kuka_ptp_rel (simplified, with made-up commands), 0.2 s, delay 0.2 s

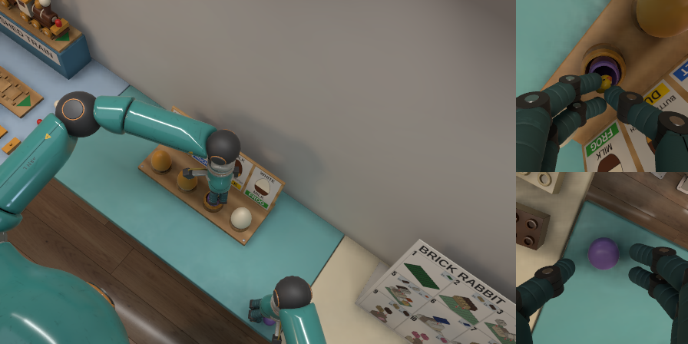R joints 137 108 -103 132 104 -84 -70, 376 -332 39, -1 0 -100, -49 87 1, 48, tips 0 -33 145, 12 32 147, -12 32 147. L joints 136 33 -86 76 -70 89 110, 525 -48 85, 0 0 -100, 78 63 0, 0, tips 0 11 145, 12 -8 147, -12 -3 145. Torso joints 358. Base. Camera 102 -298 1216, 42 16 -89, 58 -80 13

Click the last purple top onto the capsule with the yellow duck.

R: PTP_REL {A1 -0.45, A2 -0.25, A3 -0.18, A4 0.07, A5 -0.40, A6 0.55, A7 0.20}
R: GRIP(33.5)
R: SET_thumb({thumb_x 0.0, thumb_y 2.3, thumb_z 0.0})
R: SET_index({index_x 0.0, index_y -2.6, index_z 0.0})
R: SET_middle({middle_x 0.0, middle_y -2.6, middle_z 0.0})
L: PTP_REL {A1 -0.32, A2 0.03, A3 -0.15, A4 0.25, A5 -0.23, A6 -0.35, A7 0.09}
